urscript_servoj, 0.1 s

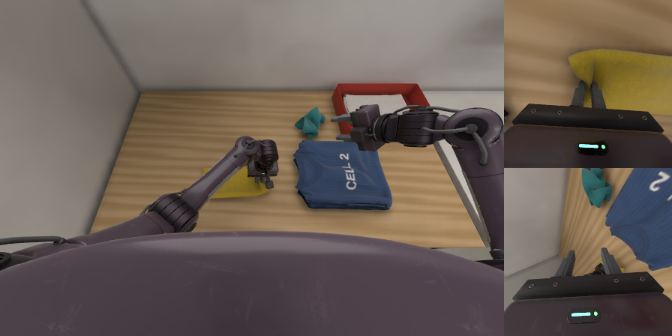R joints -1 50 9 117 -68 -19 -27, 506 -265 289, 58 41 -71, -58 -41 -71, 50. L joints 28 -7 -39 53 -47 -79 -92, 460 -31 17, -1 9 -100, -8 99 9, 12. Torso joints 895. Base. Head 0 62. Camera 118 -4 767, 47 0 -88, 0 -100 0
servoj([-0.0211, 0.8704, 0.1560, 2.0356, -1.1866, -0.3338, -0.4681]) # right
rq_move(140) # right
servoj([0.4850, -0.1146, -0.6759, 0.9228, -0.8174, -1.3736, -1.6048]) # left
rq_move(228) # left
set_torso([0.895])
set_base([0.000, 0.000, 0.0000])
set_head([0.0008, 1.0821])

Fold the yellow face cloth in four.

servoj([-0.0193, 0.8706, 0.1547, 2.0349, -1.1872, -0.3341, -0.4674]) # right
servoj([0.4802, -0.1074, -0.6764, 0.9229, -0.8182, -1.3697, -1.6050]) # left
rq_move(232) # left
set_base([0.000, 0.000, 0.0002])
